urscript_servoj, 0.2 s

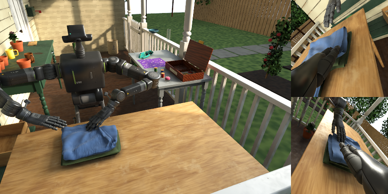R joints 112 72 -113 107 135 -45 -62, 452 -230 59, 6 22 -97, 26 94 23, 30, tips 55 104 74, 27 144 97, 4 153 102, -18 145 98, -40 123 86. L joints 80 50 -84 121 68 -42 11, 438 55 8, 7 -16 -98, -46 87 -18, 30, tips 56 -103 75, 27 -143 97, 4 -154 102, -18 -145 97, -40 -123 85. Torso joints 191. Base. Camera 1419 17 756, -82 28 -50, 32 95 0
servoj([1.9474, 1.2501, -1.9649, 1.8745, 2.3499, -0.7915, -1.0817]) # right
rq_move(176) # right
set_thumb([0.055, 0.104, 0.074]) # right
set_index([0.027, 0.144, 0.097]) # right
set_middle([0.004, 0.153, 0.102]) # right
set_ring([-0.018, 0.145, 0.098]) # right
set_little([-0.040, 0.123, 0.086]) # right
servoj([1.3979, 0.8787, -1.4681, 2.1055, 1.1853, -0.7308, 0.1997]) # left
rq_move(175) # left
set_thumb([0.056, -0.103, 0.075]) # left
set_index([0.027, -0.143, 0.097]) # left
set_middle([0.004, -0.154, 0.102]) # left
set_ring([-0.018, -0.145, 0.097]) # left
set_little([-0.040, -0.123, 0.085]) # left
set_torso([0.191])
set_base([0.000, 0.000, 0.0000])

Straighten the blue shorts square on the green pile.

servoj([1.8042, 1.2535, -1.9119, 1.8986, 2.4794, -0.6445, -1.2343]) # right
set_index([0.027, 0.143, 0.097]) # right
set_little([-0.040, 0.122, 0.085]) # right
servoj([1.4018, 0.8722, -1.4717, 2.0981, 1.1866, -0.7498, 0.2099]) # left
rq_move(184) # left
set_index([0.026, -0.143, 0.097]) # left
set_middle([0.000, -0.148, 0.108]) # left
set_ring([-0.018, -0.144, 0.099]) # left
set_little([-0.039, -0.123, 0.086]) # left
set_base([0.000, 0.000, -0.0001])
